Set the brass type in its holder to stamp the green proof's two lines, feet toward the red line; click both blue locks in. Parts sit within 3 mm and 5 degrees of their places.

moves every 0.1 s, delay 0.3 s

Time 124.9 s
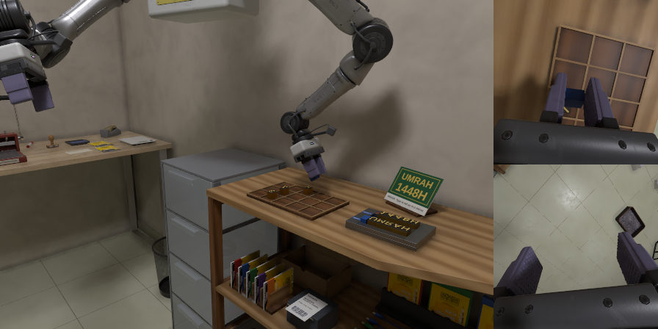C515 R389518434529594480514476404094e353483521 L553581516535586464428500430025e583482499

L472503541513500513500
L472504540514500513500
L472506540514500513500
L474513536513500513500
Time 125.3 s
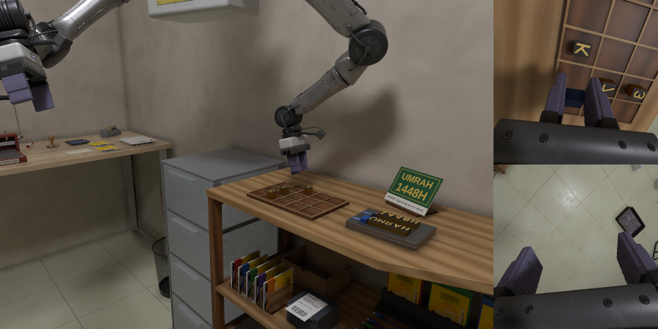C515 R389518434529594480514476404094e353483521 L541582533518597482428500430025e581483503

L478521530513500513500
L484528523512500511500
L489531516509500508500
L494525508505500504500
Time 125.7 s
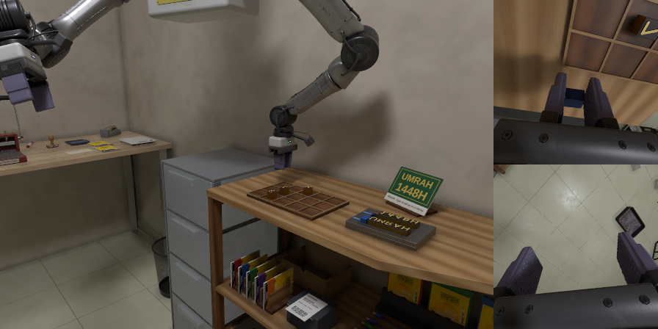C515 R389518434529594481514476404094e353483521 L529585550498600502428500430025e577487507

L499516502
L501509499500500500500
L501506499500500500520
hold
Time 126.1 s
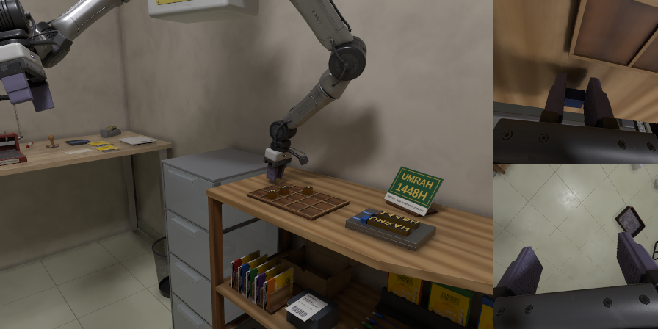C515 R389518434529594481514476404094e353483521 L524597558486598515428500430025e570493510

hold
L500500500
hold
hold
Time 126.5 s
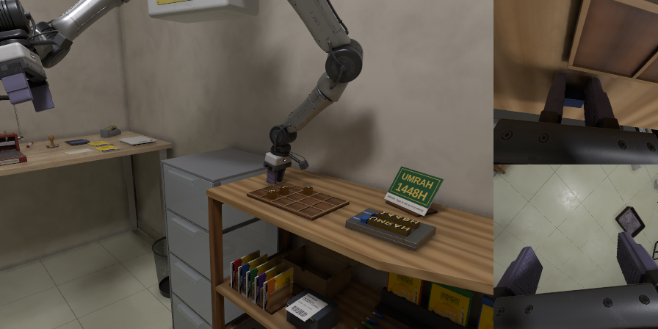C515 R389518434529594480514476404094e353483521 L524600558486598515428500430030e569495510

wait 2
L500487500
L500475500499504501497
L501481500497522504500
L500493500494541506500
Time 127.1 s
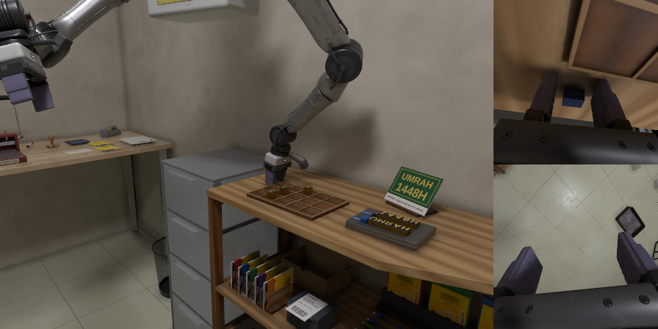C515 R389518434529594480514476404094e353483521 L524600558486598515428500430045e569495510

L499500499492549508500
L500500500493551508500e485514475
L501500500493551507500
L499501499493551507500
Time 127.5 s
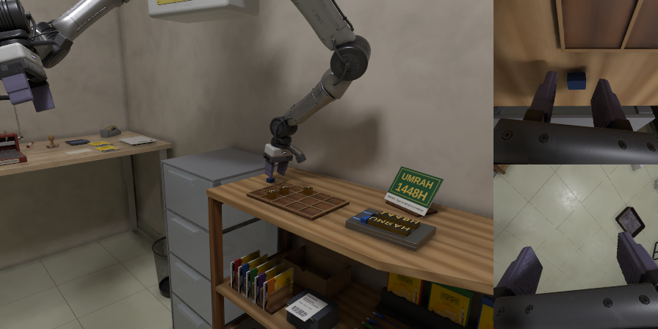C515 R389519434529594480514476404094e353483521 L524593558486598515410493456042e571494504

L500501501493551508500
L500500500493551508500
L500500500492551508500
L499500500492551508500e477512482
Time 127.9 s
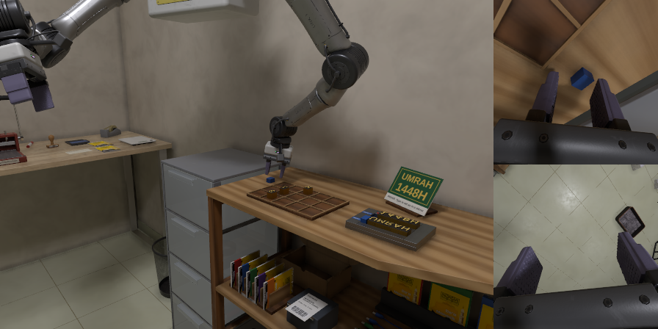C515 R389518434529594480514476404094e353483521 L524593558486598515407481532042e564499494

L500500500493551507500
L499500500493551507500
L500500500493551507500e480508489
L500500500493551508500e490504495
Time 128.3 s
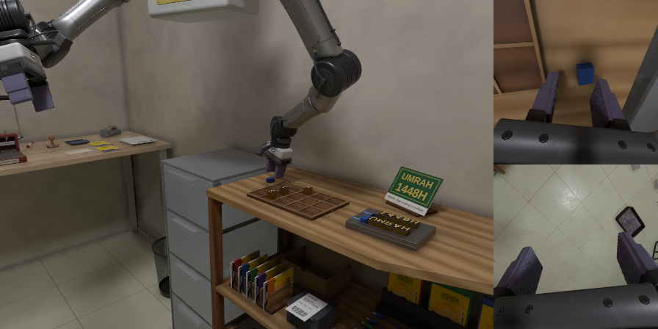C515 R389518434529594480514476404094e353483521 L524593558485598515458480589042e556504487

L501500500493551508500e491503496
L500500501492547506500
L496501503492530501500
L493501506492511495500
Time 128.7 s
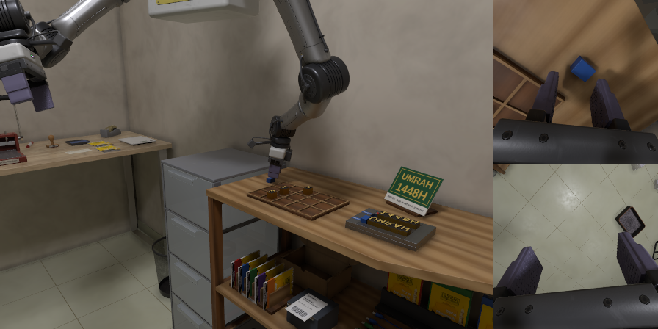C515 R389518434529594480514476404094e353483521 L524593558485598515534491594042e548507482

L492501510491501490500
L489501512489499489500
L488501512488500488500
L490501511488500488500
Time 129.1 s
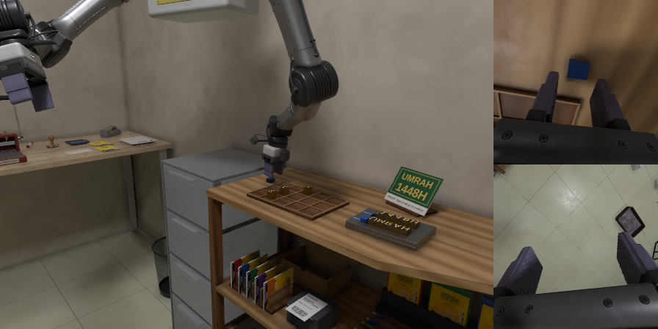C515 R389518434529594480514476404094e353483521 L523593559490599510572501569042e541510483

L493501508490499490500
L495500505492500492500
L498500502495500496500
hold
